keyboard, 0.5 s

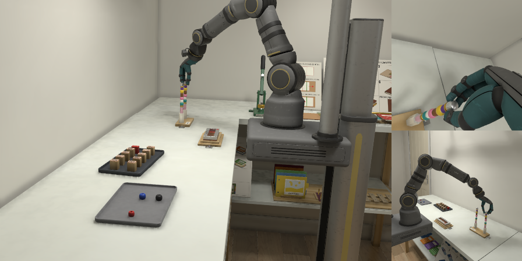R -35 205 1752, 2 100 -2, -51 3 86, 11, tips 10 29 104, 20 52 105, 5 53 105. Base. Camera 1174, 1 23 97, 100 -3 0

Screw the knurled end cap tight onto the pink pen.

> r1 w2 i1 q35 j1 z6 thumb 1 -2 0 index 0 1 0
